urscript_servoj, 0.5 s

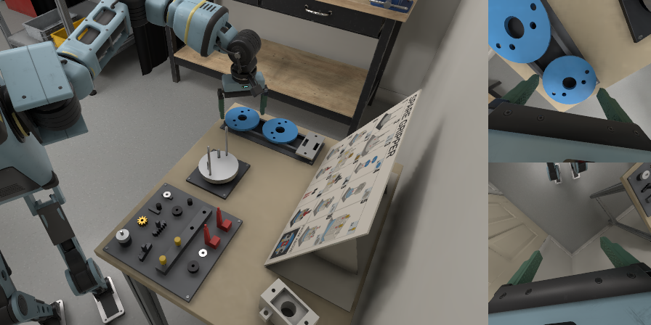R joints 159 18 -86 86 -54 107 -105, 429 -55 1186, 0 0 -100, 0 100 0, 110. L joints 96 136 -85 99 -75 75 -57, 93 711 899, 0 0 -100, -32 -95 0, 110. Torso joints 355. Base. Camera 784 299 1554, -58 35 -74, 50 87 3
servoj([2.7677, 0.3157, -1.4957, 1.4978, -0.9409, 1.8649, -1.8370]) # right
rq_move(0) # right
servoj([1.6806, 2.3742, -1.4909, 1.7364, -1.3005, 1.3089, -0.9903]) # left
rq_move(1) # left
set_torso([0.355])
set_base([0.000, 0.000, 0.0000])

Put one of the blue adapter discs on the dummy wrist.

servoj([1.6875, 2.3635, -1.5315, 1.7397, -1.3144, 1.2714, -0.9852]) # left
set_base([0.000, 0.000, 0.0001])
